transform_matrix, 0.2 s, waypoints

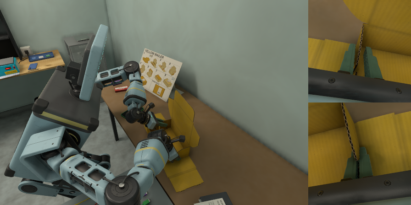R 583 -201 18, 49 9 -87, 17 -99 0, 2. L 563 22 51, 83 12 -54, 15 -99 0, 18. Base. Camera 386 -755 783, 12 80 -59, 98 -17 -3
right matrix: 0.854 0.167 0.492 0.583 0.142 -0.986 0.087 -0.201 0.500 -0.005 -0.866 0.018; gripper: 0.002
left matrix: 0.534 0.151 0.832 0.563 0.085 -0.989 0.125 0.022 0.841 0.004 -0.540 0.051; gripper: 0.018
base: 0.000 0.000 0.000

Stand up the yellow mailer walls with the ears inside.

right matrix: 0.852 0.161 0.498 0.584 0.135 -0.987 0.086 -0.202 0.505 -0.006 -0.863 0.016; gripper: 0.000
left matrix: 0.572 0.126 0.811 0.559 0.133 -0.989 0.060 0.024 0.809 0.074 -0.582 0.079; gripper: 0.000
